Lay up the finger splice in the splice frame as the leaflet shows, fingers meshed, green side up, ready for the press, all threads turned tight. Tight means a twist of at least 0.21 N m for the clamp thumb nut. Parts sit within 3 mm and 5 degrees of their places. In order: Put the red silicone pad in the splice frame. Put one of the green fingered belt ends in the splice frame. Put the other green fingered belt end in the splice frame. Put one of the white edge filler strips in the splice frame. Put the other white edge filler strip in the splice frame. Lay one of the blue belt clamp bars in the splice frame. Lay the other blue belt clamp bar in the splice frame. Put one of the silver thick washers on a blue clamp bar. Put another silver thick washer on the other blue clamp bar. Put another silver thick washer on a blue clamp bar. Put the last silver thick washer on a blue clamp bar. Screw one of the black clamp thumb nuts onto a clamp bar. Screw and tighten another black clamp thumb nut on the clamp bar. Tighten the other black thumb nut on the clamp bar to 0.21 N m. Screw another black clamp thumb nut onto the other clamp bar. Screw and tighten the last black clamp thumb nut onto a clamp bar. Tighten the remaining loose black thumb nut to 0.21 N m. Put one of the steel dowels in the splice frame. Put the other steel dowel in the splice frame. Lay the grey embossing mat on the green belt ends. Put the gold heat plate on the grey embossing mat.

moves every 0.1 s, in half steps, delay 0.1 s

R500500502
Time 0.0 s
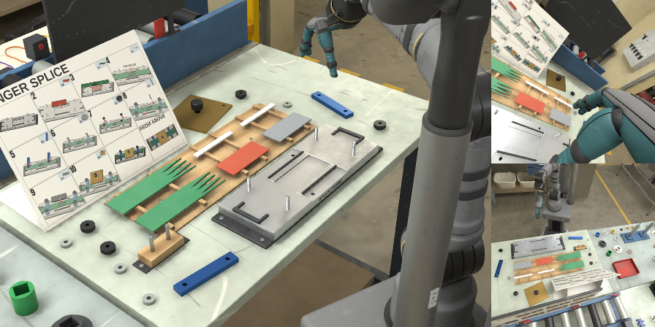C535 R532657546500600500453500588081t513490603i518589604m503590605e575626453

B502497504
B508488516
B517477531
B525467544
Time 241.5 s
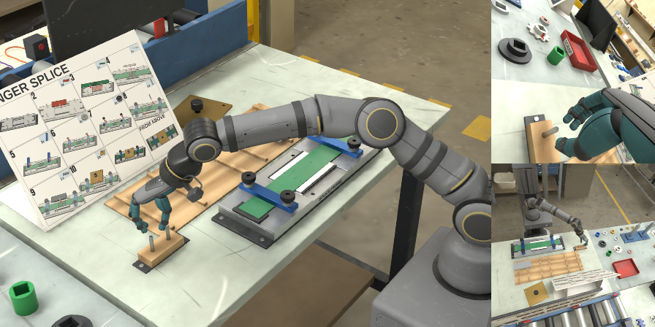C535 R452724506500600499400500504020t512523604i520555605m505556606e556673517

R496532495
R499536497t500503500i500497500m500496500
R502534501t500505500i500494500m500494500
R502526501m500494500
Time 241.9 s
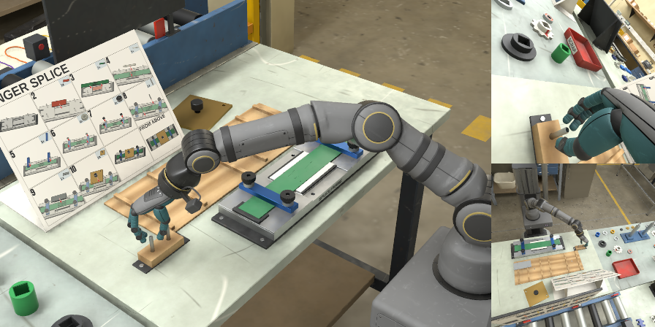C535 R451728506500600500400500503017t513524604i520554606m505554606e555674517

Rt500504500i500494499m500494499
Rt500504500i500494499m500494499
R502502501t500504500i500495500m500494500
Rt500504500i500496500m500495500
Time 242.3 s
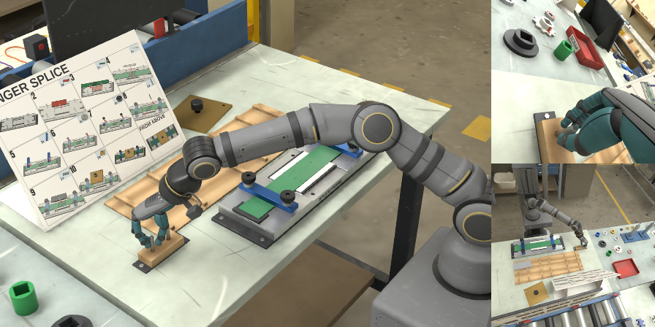C535 R451731506500600500400500503004t513530604i520546605m506546605e555674517

Rt500504500i500496500m500496500
Rt500502499i499499499m500499499
R501496503
R501484503
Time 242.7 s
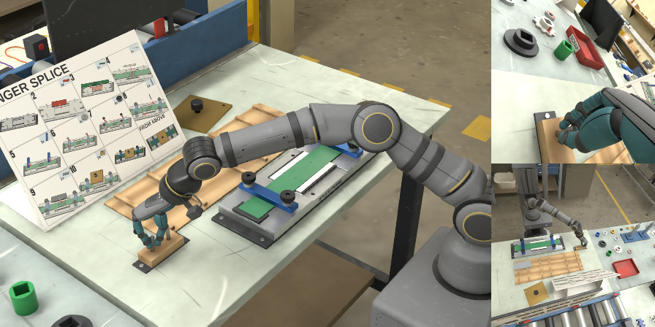C535 R451731506500600500400500503001t513531605i520545605m506544606e555674517

R501468503
R502450501
R504440500
R513446498500502500500
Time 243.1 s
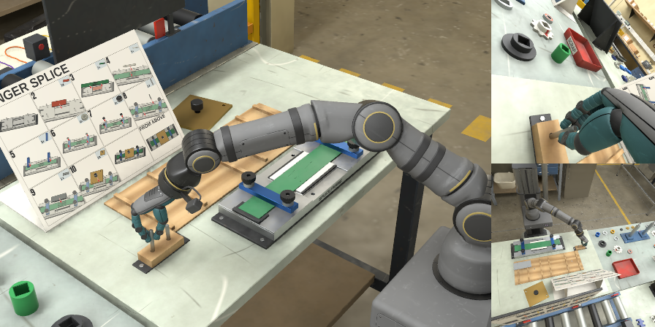C535 R451726506500600500400500503002t513531604i520545605m506544605e555674517

R529456494500504500500
R560468485500508500500e554440504
R595476478498512499500
R624484472498516499500
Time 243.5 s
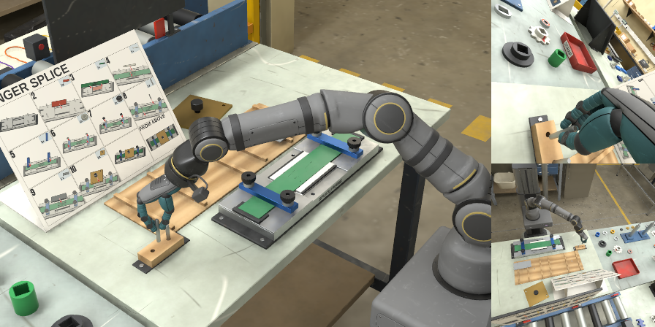C535 R456720504500600500400500505002t513531604i520546605m506544605e559669516

R643490472500518500500
R653496478501520498500
R659500488499522497500
R658502504499524497500
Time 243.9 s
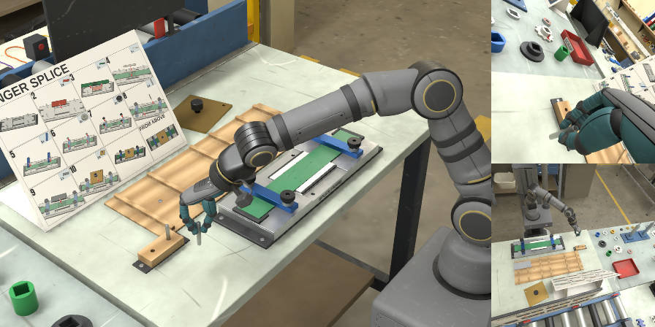C535 R478718499499600500401499515002t513531604i520545605m506544605e577653512

R655504521499526497500
R648504545499526497500
R639504567499526497500
R625502591499526497500
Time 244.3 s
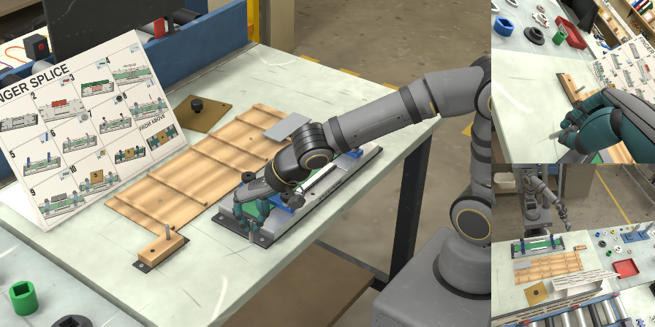C535 R502718502499600500404500528002t513531604i520545605m506544605e600645499

R610502608499526497500
R594502622498524499500
R581504633500522500500
R570506640500520500500
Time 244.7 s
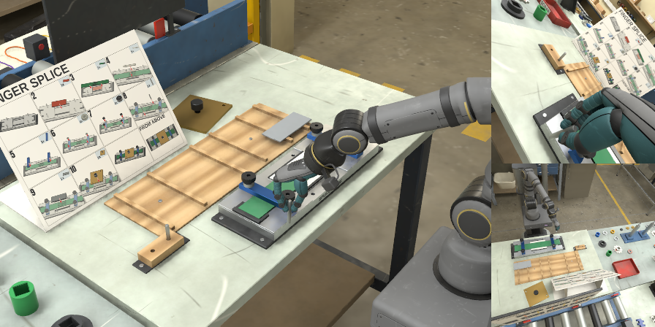C535 R520719518500600500409500541002t513531604i520546605m506544605e615646490

R562508642501520498500
R552512631501518498500
R541516614501516498500
R529520580
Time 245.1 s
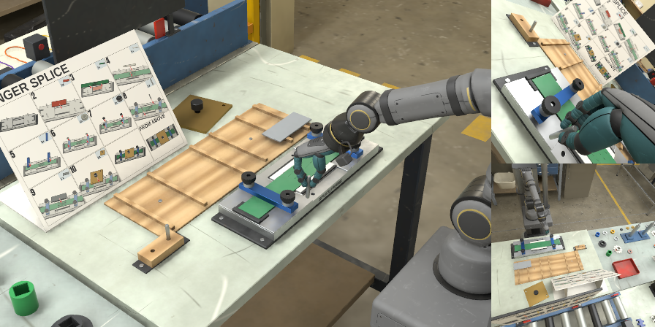C535 R530721541500600500414500551002t513531604i520546605m506544605e617646492

R518520548
hold
R504508509
R500504504500502500500
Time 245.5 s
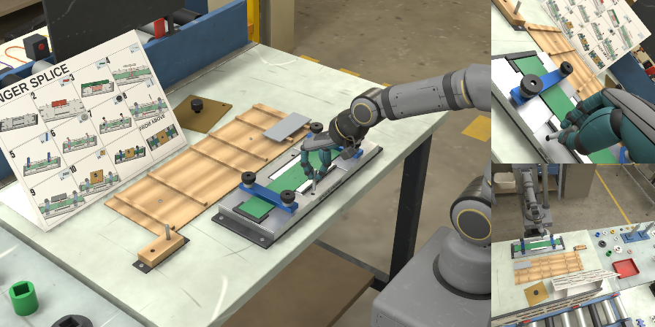C535 R533723547500600500415500553002t513531604i520546605m506544605e615646494

hold
R499500502
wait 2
R499502502
R499506502
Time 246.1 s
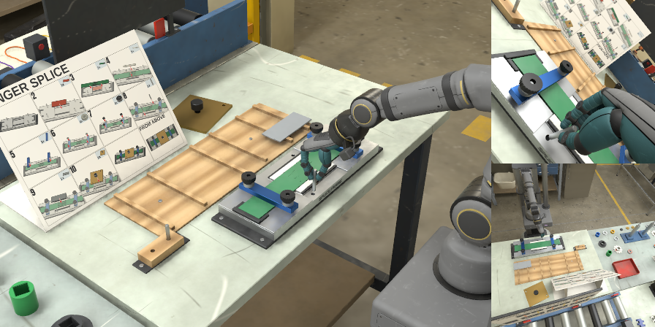C535 R533723547500600500415500553002t513531604i520546605m506544605e615646494

R498510503
R498512503
hold
hold
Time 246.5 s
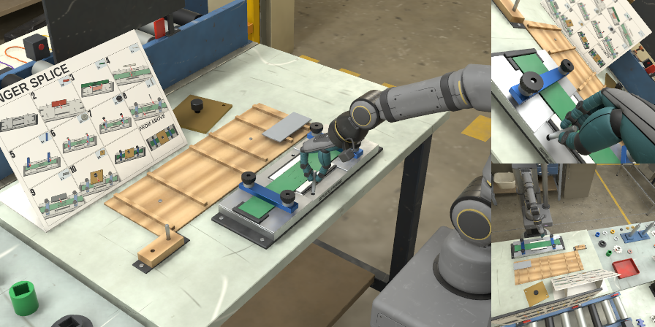C535 R533725547500600500415500553002t513531604i520546605m506544605e614646494

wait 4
R499500502
hold
hold
R499502502
R499504502
R499508502
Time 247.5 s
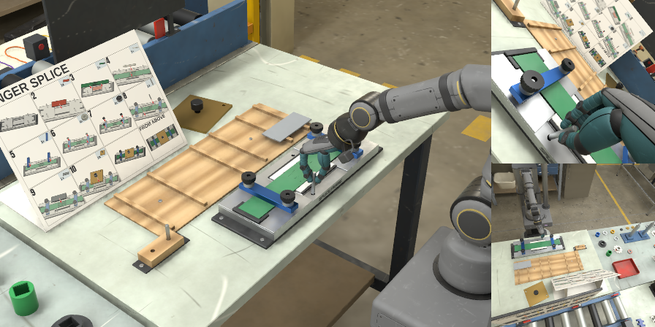C535 R532725547500600500415500553002t513531604i520546605m506544605e614646495

R499510502
R500508500
R500506500
hold
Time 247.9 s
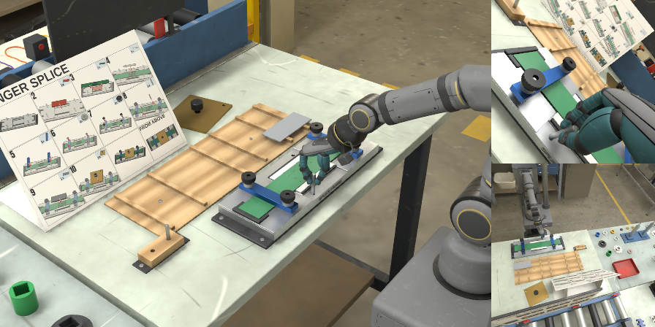C535 R532727547500600500415500553002t513531604i520546605m506544605e613645495

hold
hold
R499502502
R499506502
R499512502
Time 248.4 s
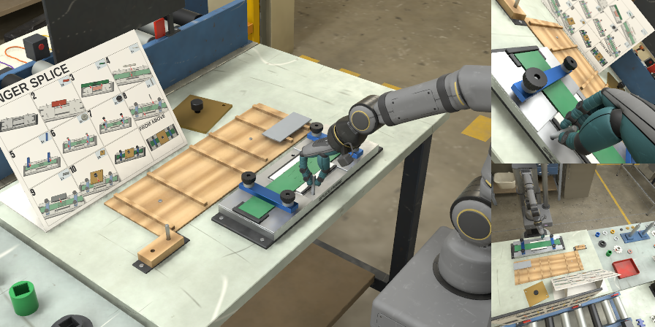C535 R532727547500600500415500553002t513531604i520546605m506544605e613645495

R499514502
R499514502
R499512502
hold
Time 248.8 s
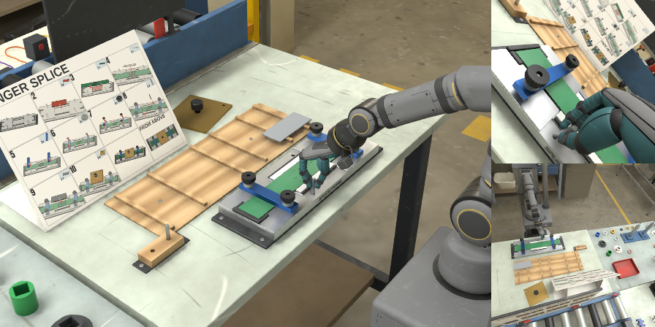C535 R532729547500600500415500553002t513531604i520546605m506544605e612645496

hold
hold
hold
Rt500501500i500499500
Rt500499500i500499500
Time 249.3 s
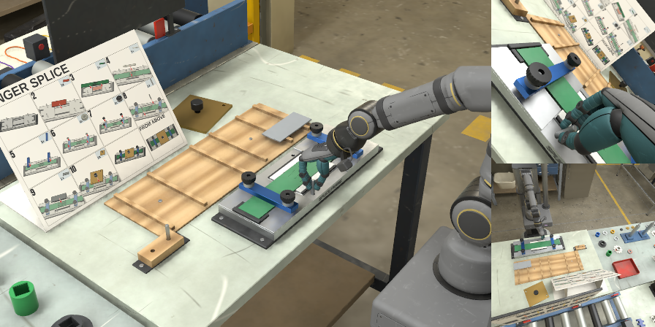C535 R532730547500600500415500553002t513531604i520546605m506544605e612645497

Ri500501500m500501500
Rt500498500i500502500m500502500
Rt500498500i500503500m500503500
Rt500498500i500503500m500503500
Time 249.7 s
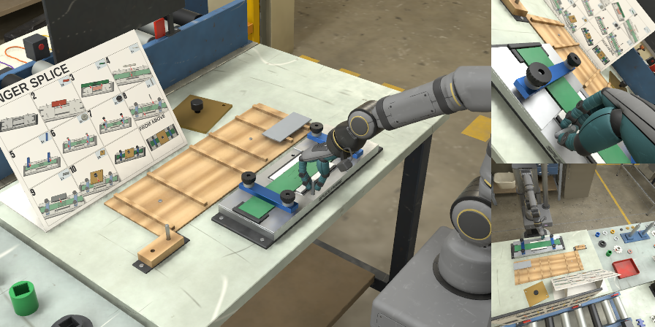C535 R532730547500600500415500553005t513529604i520547605m506545605e612645497

Rt500499500i500503500m500505500
hold
R499492502t500496500i500506500m500507500
R499478502t500495500m500506500
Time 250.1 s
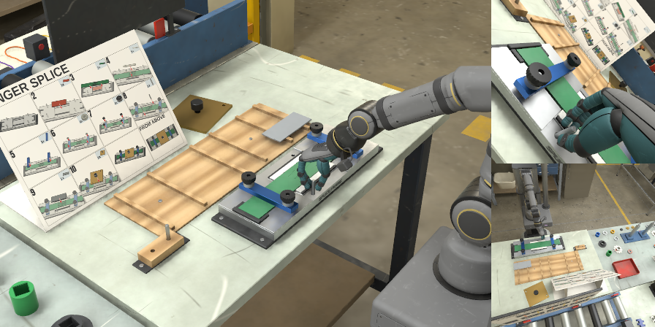C535 R532730547500600500415500553012t512527604i520551605m506551605e612645496

R497464501
R496456500
R479458497500496500500i500501500
R452464490500492500500
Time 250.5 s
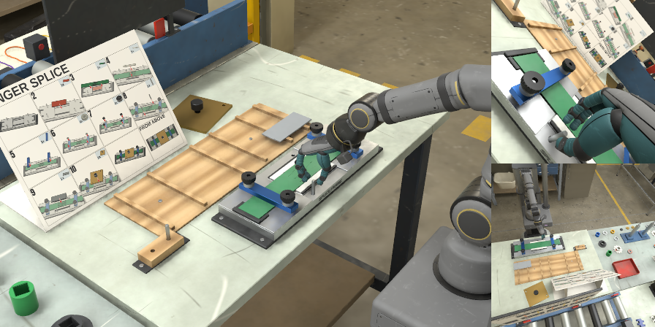C535 R532725547500600500415500553020t512523604i520555605m506556605e613646495

R417472483500486500500
R387478474500480500500
R367484464500476500500
R357488458500474500500
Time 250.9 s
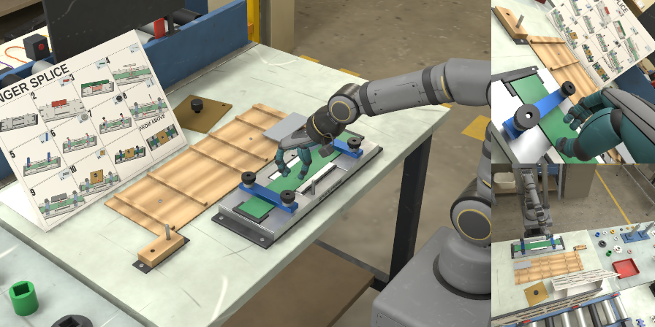C535 R516720544501600500411501545020t512523604i520555605m506556605e605645501

R352490451499472502500
R352492444499472502500
R356494437499472502500
R360496430501472503500
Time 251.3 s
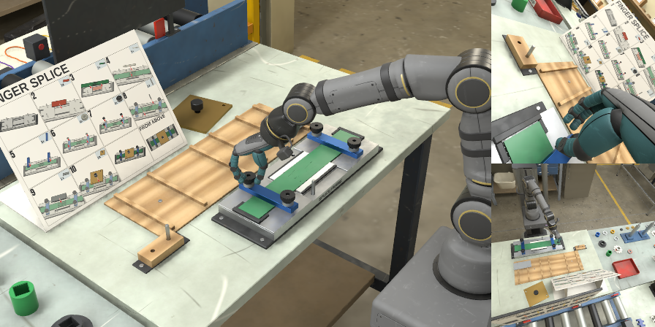C535 R496719537501600500406501533020t512523604i520555605m506556605e594647507

R363498425501472503500
R366500420501472503500
R377504421499474502500
R392510428499478502500
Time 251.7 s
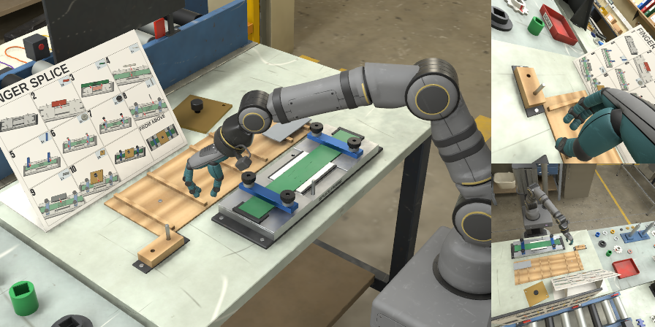C535 R471718524501600500401501516020t512523604i520555605m506556605e573656513

R419514444499484502500
R449518465501490503500
R474518482501494503500
hold
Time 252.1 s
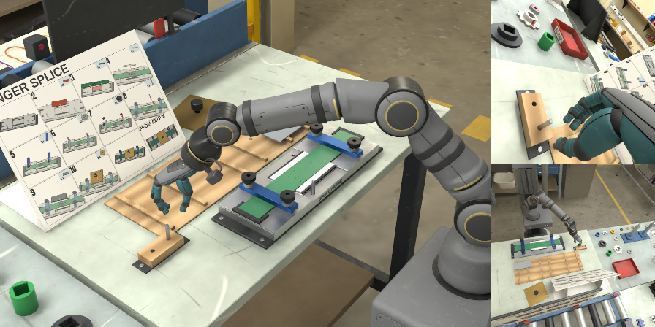C535 R460721517501600500400501509020t512523604i520555605m506556605e564662513

hold
hold
hold
R498502496
R493508489
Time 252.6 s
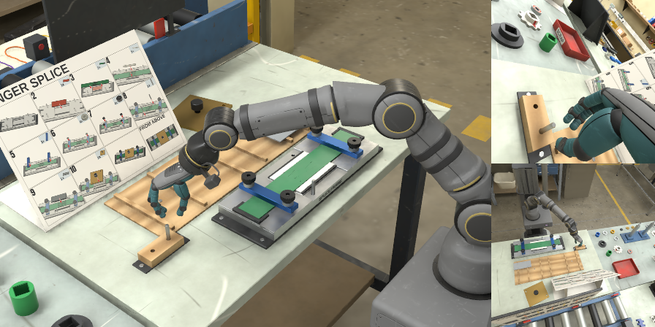C535 R460722517500600500400500509020t512523604i520555605m506556605e564663513

R489516484
R489524484
R493532489
R496538495t500502500i500498500m500498500
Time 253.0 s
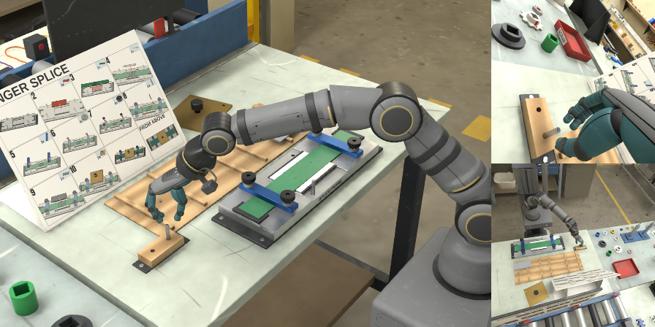C535 R458725515500600500400500509020t512523604i520555605m506556605e562664512

R499538497t500504500i500496500m500495500
R500534500t500504500
R502522501t500504500i500496500m500495500
Rt500504500i500496500m500495500
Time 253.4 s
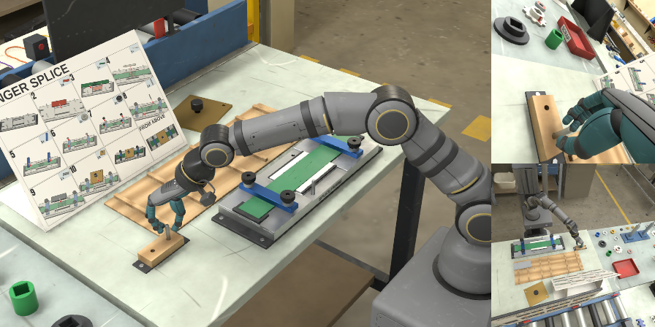C535 R458730514500600500400500509014t513526604i520552605m506552605e561665512

Ri500496500m500495500
Rt500504500i500495500m500495500
Rt500504500i500495500m500495500
Rt500504500i500495500m500495500
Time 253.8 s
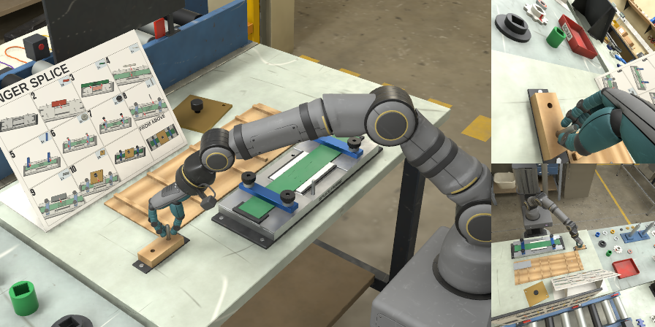C535 R458732514500600500400500509005t513530604i520548605m506546605e560666512

Rt500501500i500499500m500499500
Rt500502499i499499499
R502492501
R502478501t501505499i499497499m500498499
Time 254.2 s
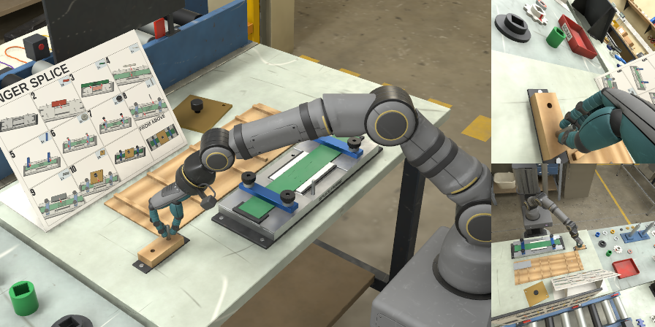C535 R458731514500600500400500509002t513531605i520546606m506544606e560666512

R501460503
R501444503
R505442508500502500500
R511450516500504500500
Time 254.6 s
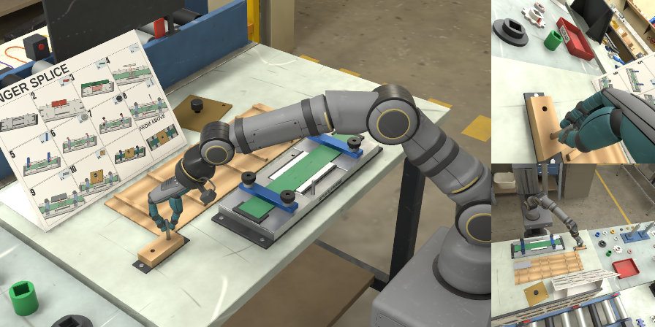C535 R458727514500600500400500509000t513532605i520546606m506543605e561665512

R526462539500510500500
R545474569500516500500
R563482596500522500500
R578488615498528499500
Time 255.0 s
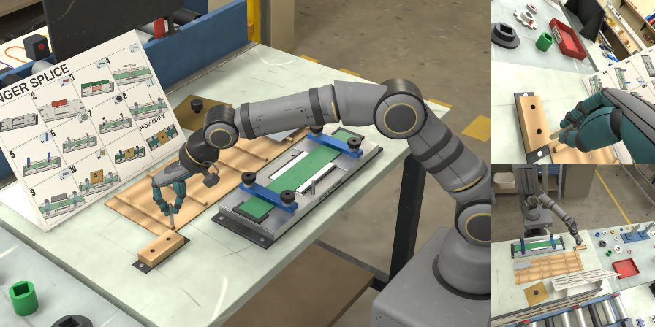C535 R461720519500600500401500513000t513532605i520546606m506543605e565661512

R586492624498530499500
R591496625500532500500
R595498625501532498500
R599500623501534498500
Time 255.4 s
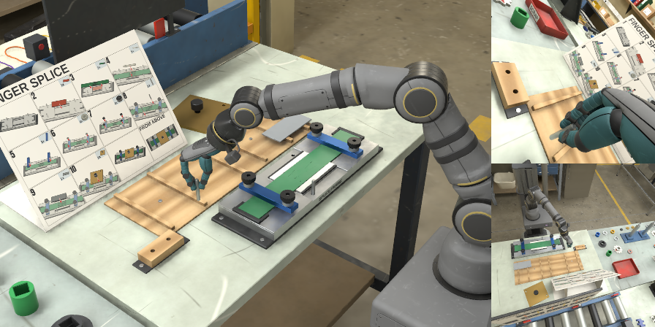C535 R476719539499600500405499530000t513532605i520546606m506543605e577654515

R603500620501534498500
R606502615500534500500
R610502613498532499500
R612504609498532499500
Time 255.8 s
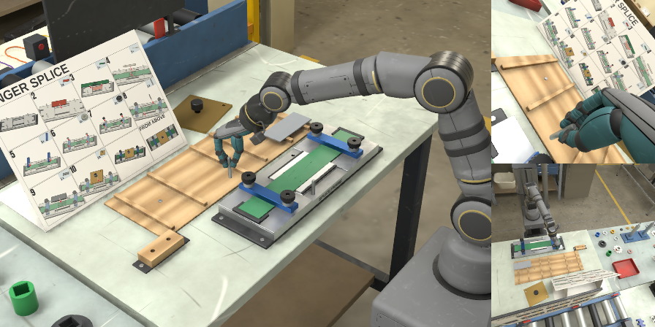C535 R490719555500600500411500545000t513532605i520546606m506543605e584651515

R615506607498532499500
R619508602501532498500
R614510594501530498500
R600514581501526498500
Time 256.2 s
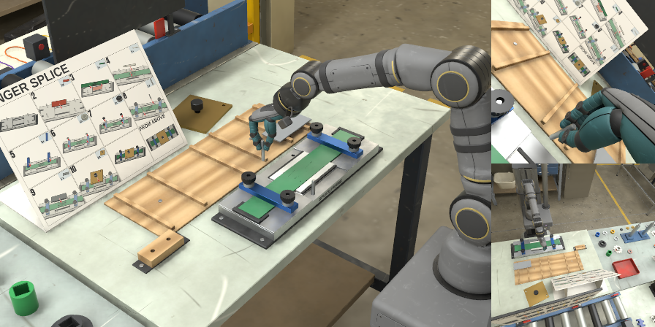C535 R508720572500600500420500560000t513532605i520546606m506543605e591648514

R577518563500522500500
R550520542
R526518523
hold
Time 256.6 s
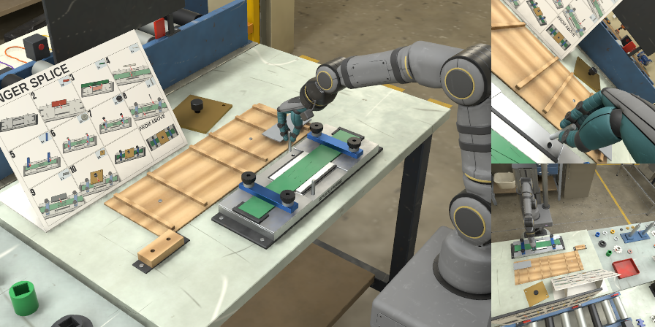C535 R522722583500600500428500570000t513532605i520546606m506543605e595648514

hold
hold
hold
R500504500
R500506500
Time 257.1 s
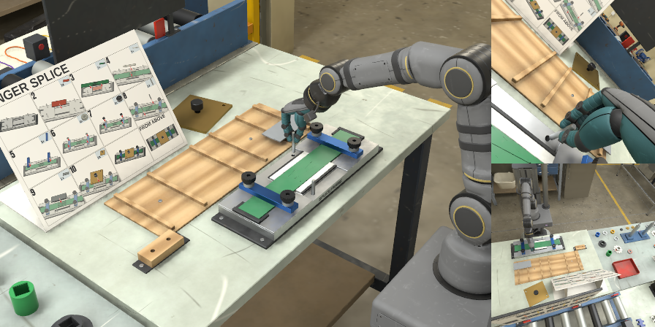C535 R524724584500600500429500570000t513532605i520546606m506543605e595648515

R500510500
R500510500
hold
hold
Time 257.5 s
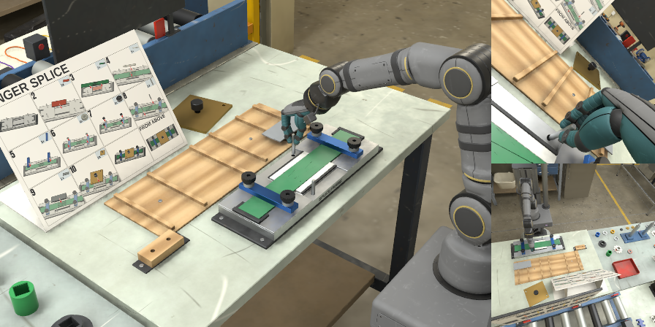C535 R524725584500600500429500570000t513532605i520546606m506543605e594648515

hold
hold
R500502500
R500504500
R500508500
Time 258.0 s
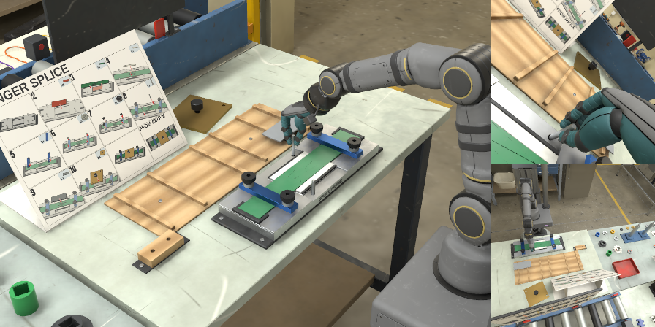C535 R524726583500600500429500570000t513532605i520546606m506543605e594648515

R499510502
hold
hold
R500502500
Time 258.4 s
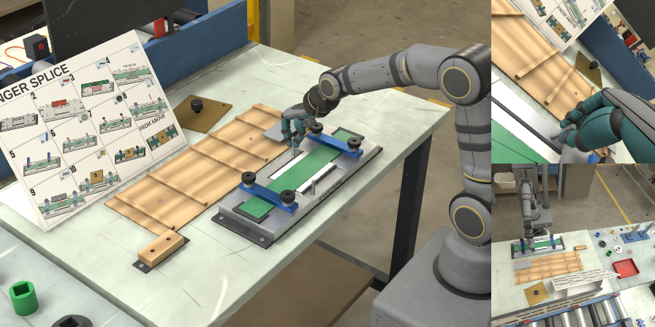C535 R524727584500600500429500570000t513532605i520546606m506543605e594648515

R500500500
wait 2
R499502502
R501506503
R501512503
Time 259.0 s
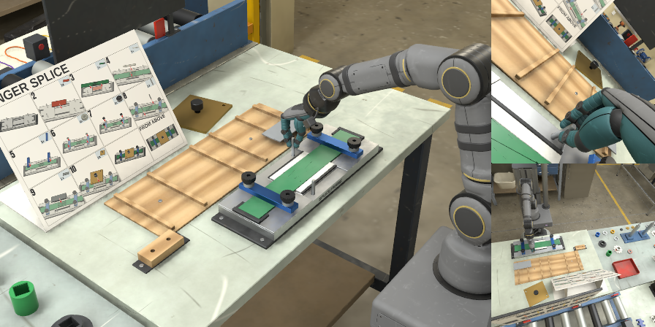C535 R524727584500600500429500570000t513532605i520546606m506543605e594648516

R502516501
R502514501
R502512501
hold
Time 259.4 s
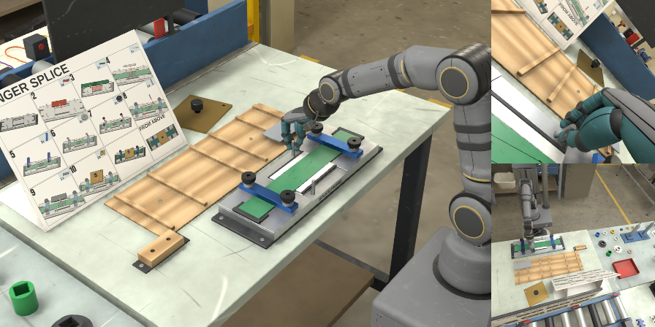C535 R524730584500600500429500570000t513532605i520546606m506543605e593648516

hold
hold
hold
Rt500502499i500498499m500499500
Rt501500500i500499500m500499500
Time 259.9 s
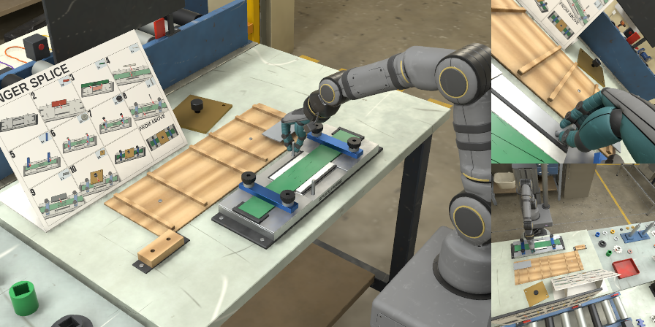C535 R524730584500600500429500570000t513532605i520546606m506543605e593648516

Rt500499500i500501500m500501500
Rt500498500i500502500m500502500
Rt500498500i500503500m500503500
Rt500497500i500503500m500504500
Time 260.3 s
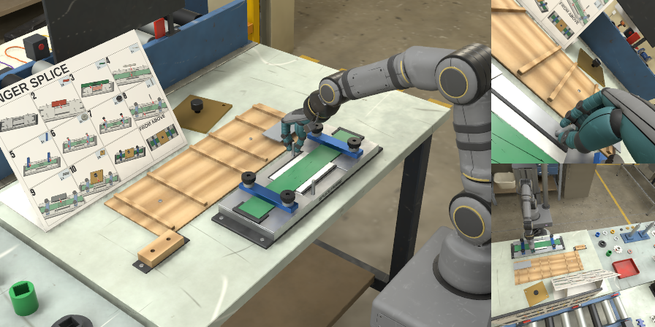C535 R524730584500600500429500570004t513530605i521548606m506545605e593648516

Rt500497500i499504500m500507500
Ri499502500
Rt500499500
hold
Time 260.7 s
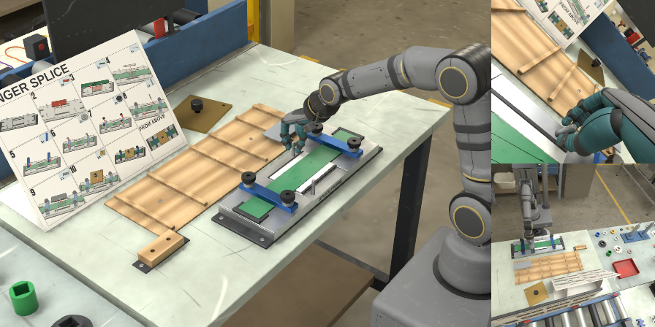C535 R524730584500600500429500570011t513527605i520551606m506551605e593648516

R499492502t500496500i500504500m500504500
R499478502t500490500i500510500m500510500
R499464502t500485500i500515500m499514500
R500456504t500483500i500517500m499517500
R499454518500498500500t500482500i500518500m500518500
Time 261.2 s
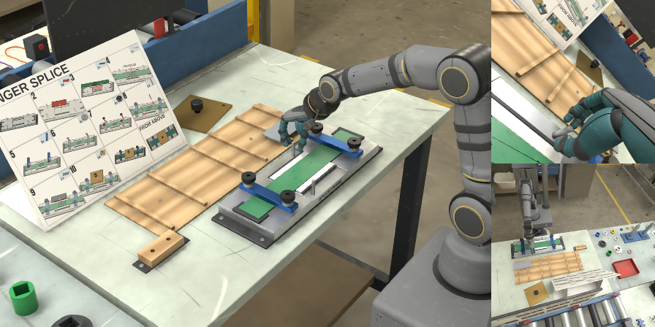C535 R524728584500600500429500570029t513519605i520560606m506560605e594648516

R496460542500494500500t500485500i500514500m500514500
R491468576500490500500i500508499
R485478610500486500500
R483492630500484500500
